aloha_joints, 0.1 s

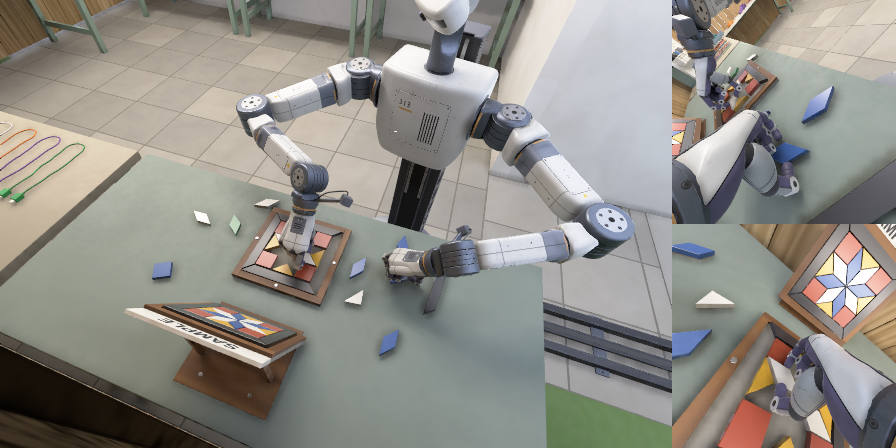R joints 79 37 -83 105 52 -71 60, 587 -82 18, -1 4 -100, 98 22 0, 15, tips 17 25 107, 17 66 108, 7 45 63, -10 43 56, -22 42 50. L joints 80 54 -85 104 111 -62 -50, 487 155 6, 0 0 -100, 4 100 0, 23, tips 17 -21 106, 17 -73 108, 6 -43 74, -10 -40 66, -22 -39 60. Torso joints 609. Base. Camera 972 234 786, -54 -31 -78, -53 85 3
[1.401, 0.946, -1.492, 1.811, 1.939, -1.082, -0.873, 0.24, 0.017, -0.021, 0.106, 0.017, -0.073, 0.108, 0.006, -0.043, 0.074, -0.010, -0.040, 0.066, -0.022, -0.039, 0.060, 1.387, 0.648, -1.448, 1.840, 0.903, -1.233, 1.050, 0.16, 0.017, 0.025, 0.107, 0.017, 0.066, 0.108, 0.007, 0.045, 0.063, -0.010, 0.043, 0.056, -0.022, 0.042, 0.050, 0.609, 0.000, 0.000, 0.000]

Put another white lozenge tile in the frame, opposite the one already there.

[1.400, 0.945, -1.493, 1.811, 1.936, -1.080, -0.874, 0.24, 0.016, -0.020, 0.106, 0.016, -0.074, 0.108, 0.006, -0.044, 0.074, -0.010, -0.040, 0.066, -0.021, -0.039, 0.059, 1.382, 0.649, -1.449, 1.839, 0.898, -1.230, 1.051, 0.00, 0.017, 0.031, 0.104, 0.018, 0.059, 0.105, 0.007, 0.044, 0.063, -0.010, 0.043, 0.056, -0.021, 0.042, 0.051, 0.609, 0.000, 0.000, 0.000]
